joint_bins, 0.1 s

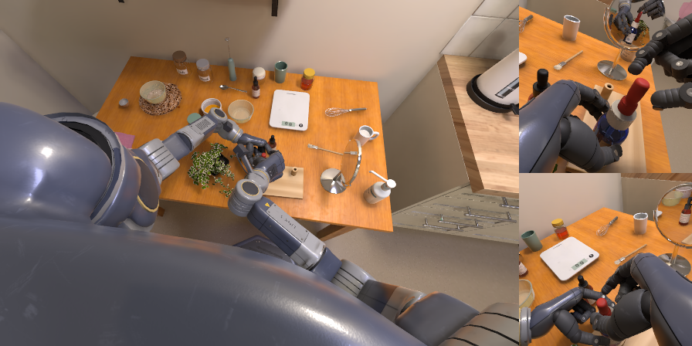R joints -50 14 -23 81 -49 -80 138, 404 138 172, 51 49 -71, 69 -72 0, 16, tips 15 25 125, 15 69 125, 6 43 73, -10 40 63, -22 40 58. L joints 42 39 -71 34 108 -82 -54, 414 141 75, -60 -57 -56, -69 73 0, 37, tips 15 -19 124, 24 -71 125, 6 -71 125, -10 -43 56, -22 -42 50. Torso joints 695. Base. Head 22 66. Camera 88 24 783, 38 15 -91, 38 -93 0

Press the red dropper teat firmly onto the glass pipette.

126 130 128 130 129 124 127 43 128 128 128 128 128 128 128 129 129 128 128 128 128 128 128 128 128 128 128 128 128 128 60 128 128 128 128 128 128 128 128 128 128 128 128 128 128 128 128 128 128 128 128 128
